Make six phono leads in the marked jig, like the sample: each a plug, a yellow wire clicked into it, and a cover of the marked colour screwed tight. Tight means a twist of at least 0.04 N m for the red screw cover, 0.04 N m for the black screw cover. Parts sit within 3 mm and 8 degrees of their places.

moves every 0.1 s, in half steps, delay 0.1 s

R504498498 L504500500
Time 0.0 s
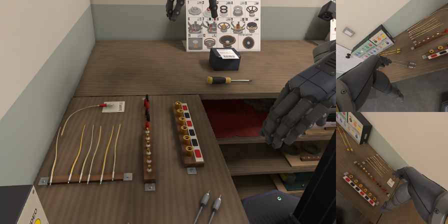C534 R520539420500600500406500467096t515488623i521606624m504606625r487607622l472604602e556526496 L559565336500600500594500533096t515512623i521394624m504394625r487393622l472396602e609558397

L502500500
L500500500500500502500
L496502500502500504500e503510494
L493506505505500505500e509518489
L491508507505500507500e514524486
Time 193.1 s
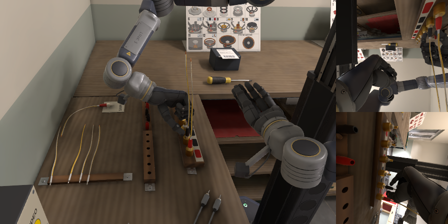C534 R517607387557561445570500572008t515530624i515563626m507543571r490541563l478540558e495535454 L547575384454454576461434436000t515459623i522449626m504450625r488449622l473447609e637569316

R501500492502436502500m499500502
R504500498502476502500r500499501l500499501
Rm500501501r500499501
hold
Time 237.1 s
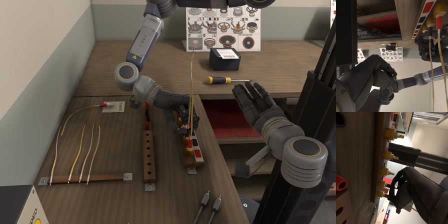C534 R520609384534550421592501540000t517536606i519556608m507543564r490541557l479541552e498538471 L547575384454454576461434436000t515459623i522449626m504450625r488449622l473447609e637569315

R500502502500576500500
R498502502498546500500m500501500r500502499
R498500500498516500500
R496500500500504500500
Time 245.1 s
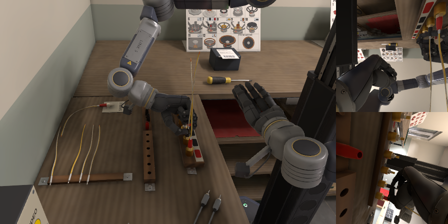C534 R521609384549550429582500557000t516536606i519556607m506544565r491541558l479539553e496538462 L547575384454454576461434436000t515459623i522449626m504450625r488449622l473447609e637569315

R500502500500584502500t505519487i504483489m500501498r499501499l500501499e554506622
R498500500498580502500
R498500500498554500500
R496500502r500502499l500501500
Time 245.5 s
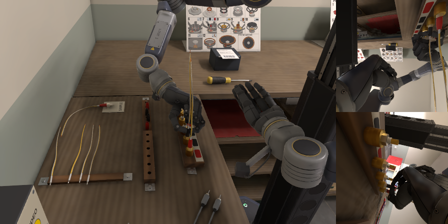C534 R519609383499550414600501499000t516536606i519555607m506545563r490541557l478541551e507540488 L547575384454454576461434436000t515459623i522449626m504450625r488449622l473447609e637570315

hold
hold
hold
hold
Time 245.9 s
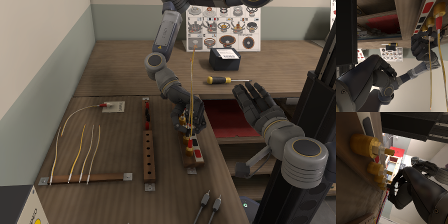C534 R519609383492550414600500490000t516536606i519555607m506545563r490543556l478542551e509541492 L547575384454454576461434436000t515459623i522449626m504450625r488449622l473447609e637570315

Ri503484490
hold
Rt505518489i503485492
Rt502508496i501493497
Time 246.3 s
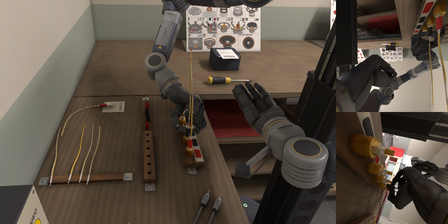C534 R519609383492550414600500490000t516536606i519555607m506545563r490543556l478542551e509541492 L547575384454454576461434436000t515459623i522449626m504450625r488449622l473447609e637570315

R496500502t500499500i499500500 L500500504
Rt500498500i500501500
Rt500497500i500503500 L500498504
R501496510502502502500t500497500i499504500 L503498506
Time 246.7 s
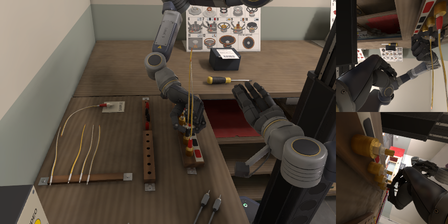C534 R519609383491550414599500490002t516534607i519556607m506545563r490543556l478542551e509541492 L547575384454454576461434436000t515459623i522449626m504450625r488449622l473447609e637570315

R506490519t501496499i499506500m500499504r500499502l500499501 L503500506
R508484529504506500500t501498499i499505500m500498507r500498506l500500503 L503500506
R504478534507514495500t501499500m500499508r500499504l500499503 L501500506
R496470533509526491500t501500500m500500506r500497504l501497504 L501500508
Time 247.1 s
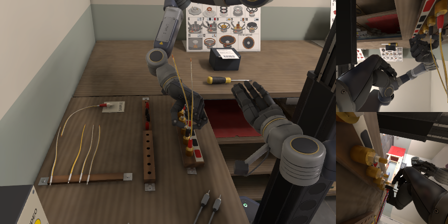C534 R519607387489552415599501487008t516530606i518563607m506543566r490542558l478541552e511537495 L547575385454454576461434436000t515459623i522449626m504450625r488449622l473447609e637570315

R486462532510538487500m500501504r500498504l501498505 L501500508
R475458527510548483500m500500502 L503498506
R465456523507554479500m500500502 L503498506
R456458516503558477500r500500502l500500501 L501500508
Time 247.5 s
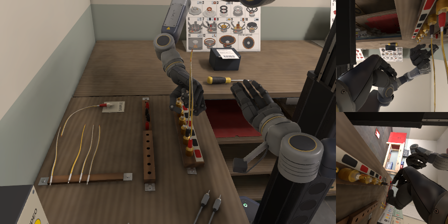C534 R515600395472560425592493460009t517530606i518564607m506544573r490539564l479539558e519528505 L547575387454454576461434436000t515459623i522449626m504450625r488449622l473447609e636570315

R446460507499560476500l500500501 L501500508
R439466496493560473500r500501501 L501500508
R434474486488560469500 L501500508
R431486476485558464500 L501500508
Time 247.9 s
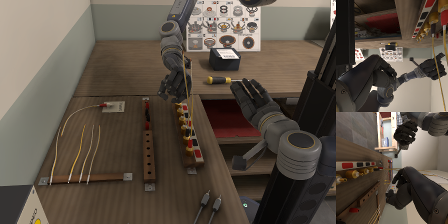C534 R502592397454567442562477425009t517530606i518564607m506543574r490540566l478539559e526525510 L547575389454454576461434436000t515459623i522449626m504450625r488449622l473447609e636571315

R431494466483556460500 L501498506
R432502460482556456500 L501498506
R434510456480554454500 L503500508
R435516452480552452500 L503500508
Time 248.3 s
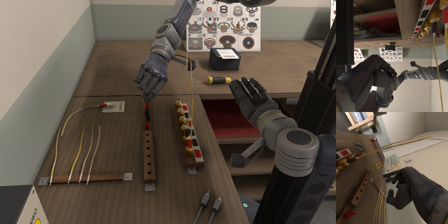C534 R487590391454576454514456412009t517530606i518564607m506543574r490540566l478539559e523536507 L547575390454454576461434436000t515459623i522449626m504450625r488449622l473447609e635572315

R439520451480552450500 L501498508
R445524450479550448500 L501498508
R450530452481550448500 L503500506
R454534451484548450500 L503500506
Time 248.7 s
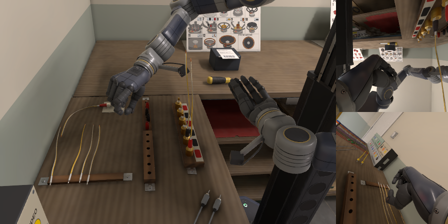C534 R473595381469585457461448424009t517530606i518564607m506543574r490540566l478539559e519553497 L546575392454454576461434436000t515459623i522449626m504450625r488449622l473447609e635572315

R458536453486548451500 L501500506
R462540456490546453500 L501500506
R468542458492546455500 L503500506
R473540461493544459500e488534421 L503500508
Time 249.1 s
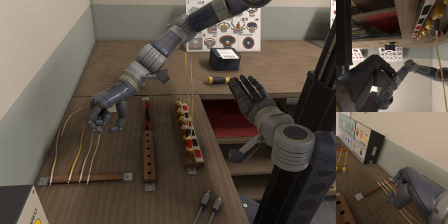C534 R464603371488589456421465450009t517530606i518564607m506543574r490540566l478539559e516568481 L546575393454454576461434436000t515459623i522449626m504450625r488449622l473447609e634573315

R477540465495542460500e485518427
R480536468500538466500e483508432 L501498506
R484532472501532474500e484502437 L501500506
R487526477504522483500
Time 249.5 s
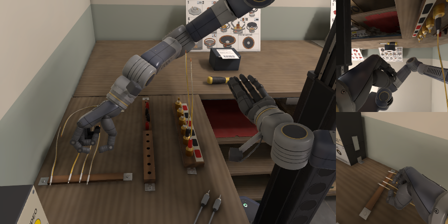C534 R459612363502589455402492480009t517530606i518564607m506543574r490540566l478539559e513573464 L546575394454454576461434436000t515459623i522449626m504450625r488449622l473447609e634573315

R488522481505510493500 L502500504
R492514487504502500500
R497504494502500502500 L502498504
hold
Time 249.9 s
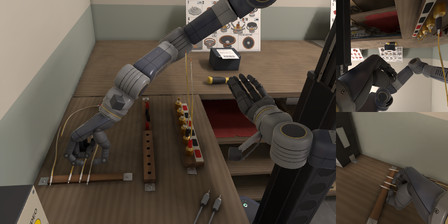C534 R456617358505591458401500490009t517530606i518564607m506543574r490540566l478539559e511572456 L546575395454454576461434436000t515459623i522449626m504450625r488449622l473447609e634573315

hold
hold
R503510492
R502522484500502500500
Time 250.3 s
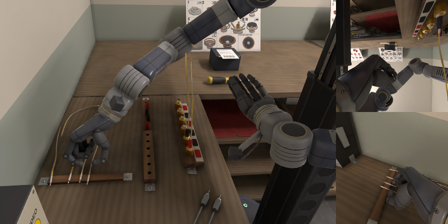C534 R456618358504591458401500490009t517530606i518564607m506543574r490540566l478539559e511572456 L546574395454454576461434436000t515459623i522449626m504450625r488449622l473447609e634573315

R502524484
R500518488
R501510492
R503508496i500500501
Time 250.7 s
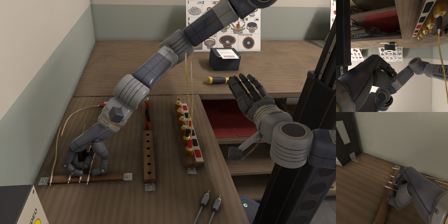C534 R456622354503591458400500491008t517530606i518563606m506543574r490540566l478539559e511572452 L546574395454454576461434436000t515459623i522449626m504450625r488449622l473447609e634573315

hold
Ri499501502
Ri499502503
hold
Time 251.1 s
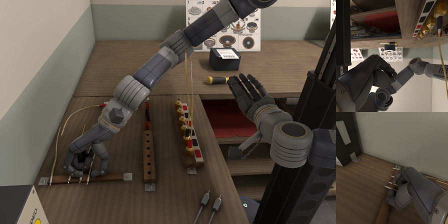C534 R456622354503591458400499491008t517530606i518562606m506543574r490540566l478539559e511572451 L546575395454454576461434436000t515459623i522449626m504450625r488449622l473447609e634573315

hold
Ri499503503
Rt500505500i500497502
hold
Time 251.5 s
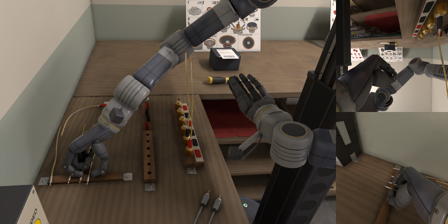C534 R456622354503591458400499491008t517530606i518562607m507543574r490540566l478539559e511572451 L546575395454454576461434436000t515459623i522449626m504450625r488449622l473447609e634573315

Ri500496501
Rt500502500i500497501
Rt500502500i500497502
Rt500502500i500497502
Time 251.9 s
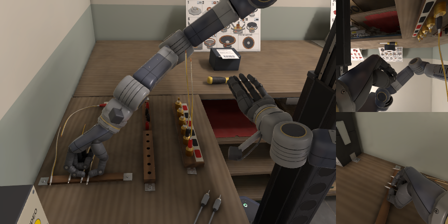C534 R456622354503591458400499491000t517535606i519556606m507543574r490540566l478539559e511572451 L546575395454454576461434436000t515459623i522449626m504450625r488449622l473447609e634573315

Rt500503500i500497502
Rt500503500i500497502
Rt500503500i500498501
Rt501501499i500501501
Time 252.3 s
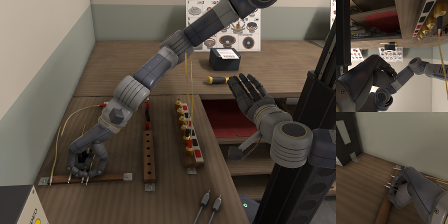C534 R456622354503591458400499491000t517537607i519551607m507543574r490540566l478539559e511573451 L546575395454454576461434436000t515459623i522449626m504450625r488449622l473447609e634573315

Rt501503497i500499499m500500498r500500499l501500499
Rt501504497m500500497r500500497l501500497
Ri500498499m500500497
Rt500504498i500498500m500500497r500500497l501500497
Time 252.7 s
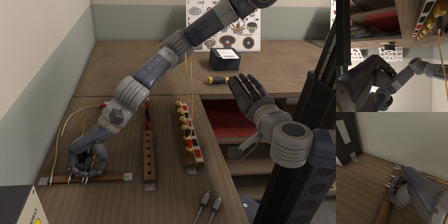C534 R456623354503591458400500491000t518538606i520550605m507543572r490540564l479539557e511573451 L546575395454454576461434436000t515459623i522449626m504450625r488449622l473447609e634573315

Rm500500497r500500497
Rm500500497l500500498
R502500502m500500497r500500497l500500498
R502492502m500500497l500500498
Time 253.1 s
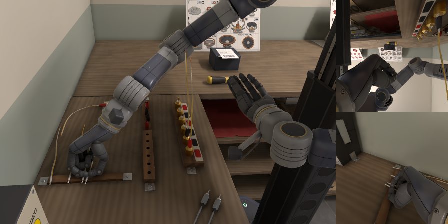C534 R456623354503591458400500491000t518538606i520550605m507544568r490540560l479539555e511573451 L546574395454454576461434436000t515459623i522449626m504450625r488449622l473447609e634573315

R502482502500496502500m500500497r500501497l500501498
R504470500499490508500m500500497
R506460499500480518500t501504498i501497499m500501498l500501499e491488523
R508450501504464532500r499501499l500501499e486478536 L502500502
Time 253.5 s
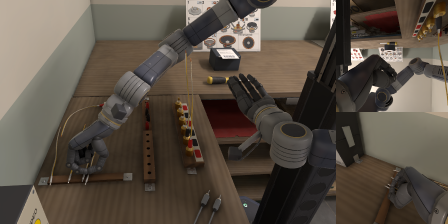C534 R456618353502591458401495485000t517539606i520550606m507544564r490541557l479540552e511572452 L546575395454454576461434436000t515459623i522449626m504450625r488449622l473447609e634573315

R511444507509452541500m500501499l500501499e488474548
R517442520514448547500r500501499l500501499e491472560
R524444533514448551500r500501499e495468571
R532448544517446552500t500502499i499500500r500501500
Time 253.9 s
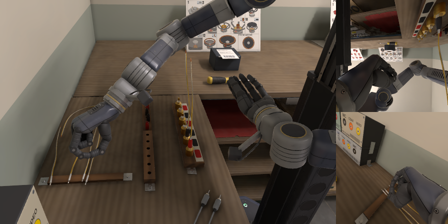C534 R458606357486592464419468451000t518539606i520550606m507545563r490542556l478542551e508567462 L546575395454454576461434436000t515459623i522449626m504450625r488449622l473447609e634573315

R539454552519448556500m500499502r500500502l501499501
R544458559521448558500m500499503r500500503l501499502
R548462562523450558500t500502500i500499500m500499504l501499503
R555468566523452558500r500500502
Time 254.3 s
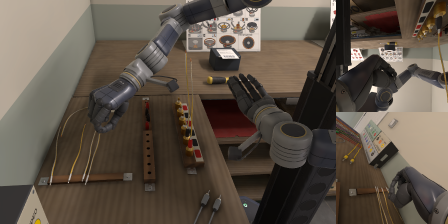C534 R466596369460585467464452420000t517539606i519551607m507544565r490542559l479541553e510558481 L546575395454454576461434436000t515459623i522449626m504450625r488449622l473447609e634573315

R559472565523452558500
R563476565523454556500
R569480564523456554500
R572486559520458550500m500500501
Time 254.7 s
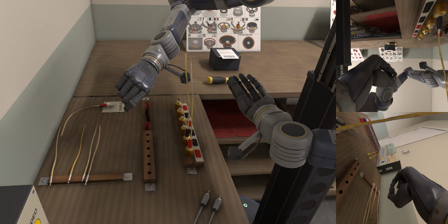C534 R478589383438569462514462409000t517539606i519551607m507544567r490542560l479540554e517546499 L546575395454454576461434436000t515459623i522449626m504450625r488449622l473447609e634573315

R573492555516460546500
R575498549513464543500
R574506543511466539500
R573516533508468533500
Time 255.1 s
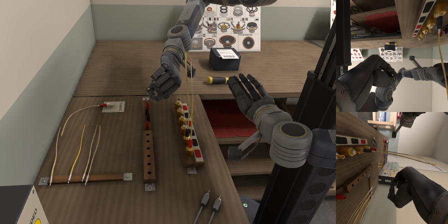C534 R494587394430550449550484415000t517539606i519551607m507543568r490542560l479540554e532541512 L546575395454454576461434436000t515459623i522449626m504450625r488449622l473447609e634573315

R569526524505470528500
R562534512501472524500
R553540503499474522500
R542542497496478519500
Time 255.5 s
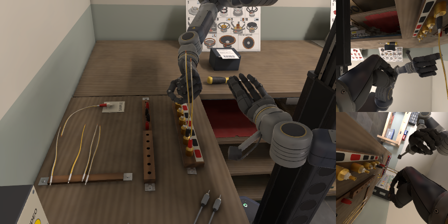C534 R509593398433536435570499428000t517539606i519551607m507543568r490542560l479540554e548546518 L546575395454454576461434436000t515459623i522449626m504450625r488449622l473447609e634573315

R535540492496484513500e539550489
R529534490498490502500e519534490
R521526493501494496500e495510495
R510512497501496496500e490500497
